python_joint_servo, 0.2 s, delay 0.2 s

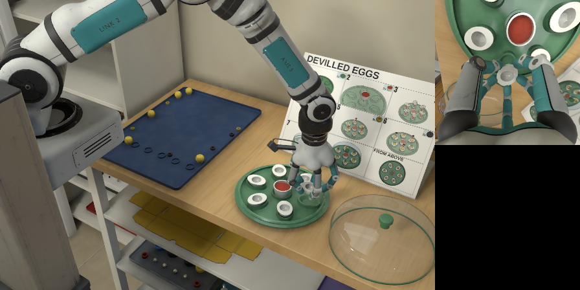R joints 46 57 89 3 33 -16, 476 -416 68, 4 0 -100, 84 -54 4, 41, tips 0 -27 147, 29 -10 147, 16 20 146, -19 26 147, -26 -9 147. Torso joints 863. Base. Camera -402 -757 867, 66 47 -58, 56 -83 -4
arm.servo_j([0.798, 0.991, 1.546, 0.053, 0.573, -0.276])
arm.gripper.move(0.041)
arm.move_thumb(0.000, -0.027, 0.147)
arm.move_index(0.029, -0.010, 0.147)
arm.move_middle(0.016, 0.020, 0.146)
arm.move_ring(-0.019, 0.026, 0.147)
arm.move_little(-0.026, -0.009, 0.147)
torso.move(0.863)
base.move(0.000, 0.000, 0.000)

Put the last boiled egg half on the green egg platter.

arm.servo_j([0.795, 1.056, 1.523, 0.054, 0.520, -0.250])
arm.gripper.move(0.026)
arm.move_thumb(0.000, -0.023, 0.145)
arm.move_index(0.025, -0.009, 0.146)
arm.move_middle(0.013, 0.017, 0.144)
arm.move_ring(-0.017, 0.021, 0.145)
arm.move_little(-0.021, -0.006, 0.145)
